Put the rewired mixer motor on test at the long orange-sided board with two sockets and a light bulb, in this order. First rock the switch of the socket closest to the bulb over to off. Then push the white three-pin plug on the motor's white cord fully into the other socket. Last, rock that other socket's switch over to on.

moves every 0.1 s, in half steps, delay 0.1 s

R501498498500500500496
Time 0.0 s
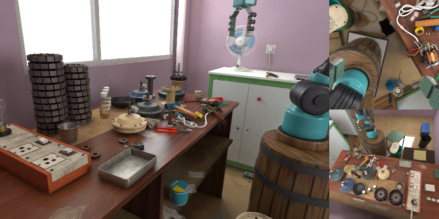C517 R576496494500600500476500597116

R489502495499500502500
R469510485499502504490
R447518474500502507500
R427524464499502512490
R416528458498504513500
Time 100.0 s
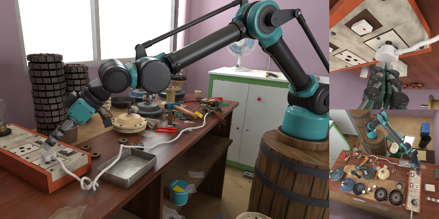C517 R425571392432572487519500402000

R503508500
R502510501
R502510501
R502510501
R502514501
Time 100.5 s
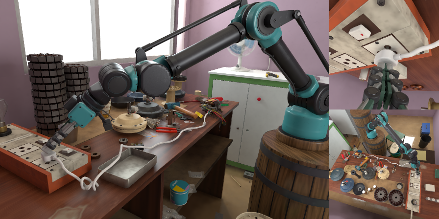C517 R426574391432572487519500402000

R499518502
R497520500
R497518500
hold
hold
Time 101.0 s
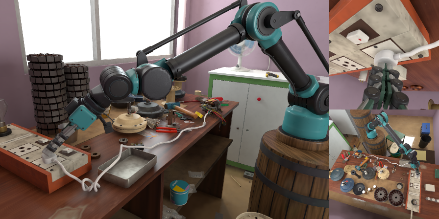C517 R426575391431571486519500402000

R501492506
R506472512501504498500
R521468528500516500500
R538478543499526502500
R540490544500528503500
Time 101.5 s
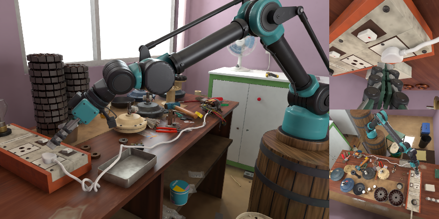C517 R429571396431572492511500401000

R534496538500524503500
R524508525500518500500
R514518515500510500500
R505520506
R503518502
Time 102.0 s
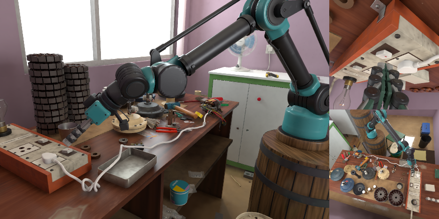C517 R435574403429570503495499400000

R502516501
R503514500
R502508501
hold
R500502500
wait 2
R502478501
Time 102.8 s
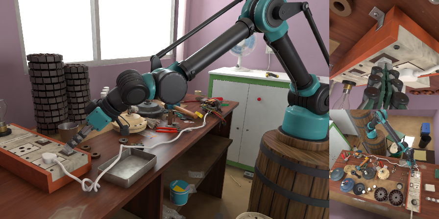C517 R435577403429570503495500400000

R504452501500500500516
R520428500
R537414497500500500538
R550410497
R552414496500500500540
